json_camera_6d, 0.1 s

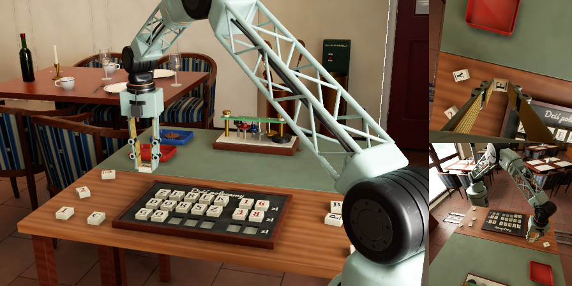R -225 60 1735, 2 94 33, 98 5 -21, 43. Base. Camera 690, -2 -94 -33
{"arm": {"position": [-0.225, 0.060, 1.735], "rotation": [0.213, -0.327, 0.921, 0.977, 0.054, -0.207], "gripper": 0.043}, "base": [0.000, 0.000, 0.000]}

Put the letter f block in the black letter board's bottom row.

{"arm": {"position": [-0.206, 0.065, 1.686], "rotation": [0.451, -0.299, 0.841, 0.892, 0.123, -0.434], "gripper": 0.034}, "base": [0.000, 0.000, 0.000]}
